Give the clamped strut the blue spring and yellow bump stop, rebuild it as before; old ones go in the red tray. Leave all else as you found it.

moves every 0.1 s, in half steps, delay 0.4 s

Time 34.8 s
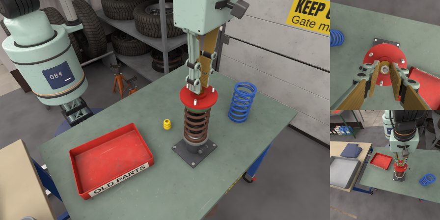C545 R519583360500600500429500430027e435435415

R500500500500568500500
R500500500500582500500
R500500500500582500500
R500500500500580500500
R500500500500580500500
R500500500500582500500
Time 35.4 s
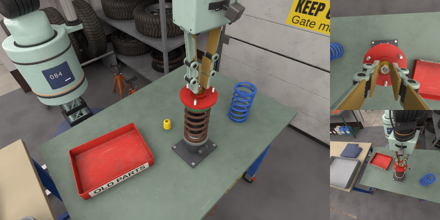C545 R519583360500600500407500464027e435435414

R500500500500582500500
R500500500500580500500
R500500500500580500500
R500500500500580500500
R500500500500582500500
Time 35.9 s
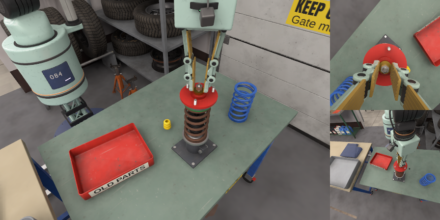C545 R519583360500600500408500540027e435436414

R500500500500582500500
R500500500500580500500
R500500500500580500500
R500500500500580500500
R500500500500580500500
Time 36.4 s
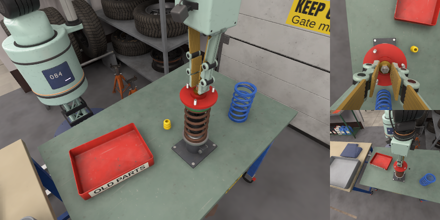C545 R519583360500600500463500593027e435435414

R500500500500580500500
R500500500500580500500
R500500502500582500500
R500500502500582500500
R500500500500580500500
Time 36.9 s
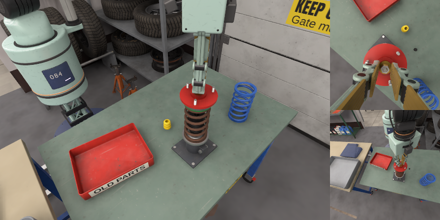C545 R519583360500600500538500593027e435435414

R500500500500580500500
R500500500500580500500
R500500500500580500500
R500500500500580500500
R500500500500580500500
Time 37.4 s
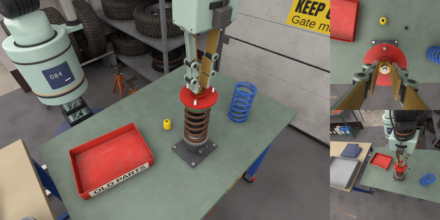C545 R519583360500600500592500539027e435435415

R500500500500582500500
R500500500500582500500
R500500500500580500500
R500500500500580498500
R502500498500580498500
